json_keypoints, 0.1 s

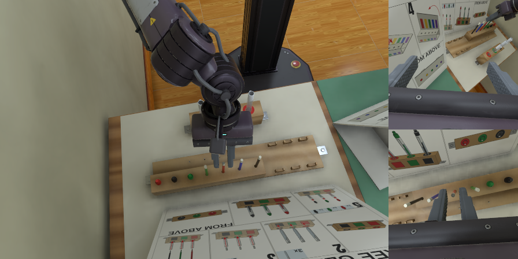R 568 -268 868, 36 -3 -93, -9 -100 0, 18. L 402 180 999, 55 -66 -51, -59 -74 33, 110. Base. Camera 740 -288 1426, -41 -6 -91, 9 99 -11
{"right": {"points": [524.7, -265.0, 980.2, 569.9, -249.3, 868.5, 566.5, -287.5, 868.3]}, "left": {"points": [335.7, 259.9, 1059.8, 363.3, 132.2, 1020.3, 439.9, 228.2, 977.6]}, "base": [0.0, 0.0, 0.000]}

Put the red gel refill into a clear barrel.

{"right": {"points": [524.9, -264.6, 971.1, 569.2, -257.9, 859.3, 567.4, -278.2, 859.2]}, "left": {"points": [335.5, 259.9, 1059.9, 363.0, 132.2, 1020.4, 439.7, 228.1, 977.7]}, "base": [0.2, 0.1, 0.000]}
